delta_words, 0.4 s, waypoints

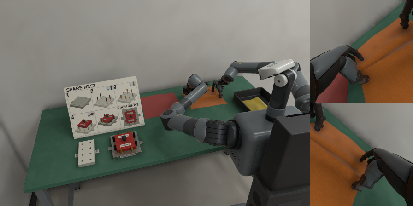R 386 943 1431, 0 100 1, -24 -1 97, 52, tips 17 -1 123, 28 91 125, 6 44 75, -13 40 67. L 190 942 1387, 0 100 1, 25 1 -97, 34, tips 17 -12 124, 27 -81 125, 6 -44 75, -13 -40 66. Base. Camera 1778, -3 58 82, 100 6 0

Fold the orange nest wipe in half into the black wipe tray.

R left 1 down 2 away 5 tipaway 0 close 27t500519500i498482500m500500500r500500500 L down 3 tipaway 0 close 12t501491499i499512499m500500499r500500499 B500500500
